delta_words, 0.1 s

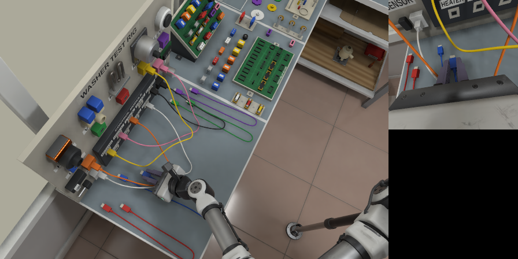R -62 1049 271, -73 57 37, 45 0 89, 16. Camera 1095, 8 92 39, 100 -9 0

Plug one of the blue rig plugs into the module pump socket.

R right 23 up 50 near 6 tipaway 0 close 16
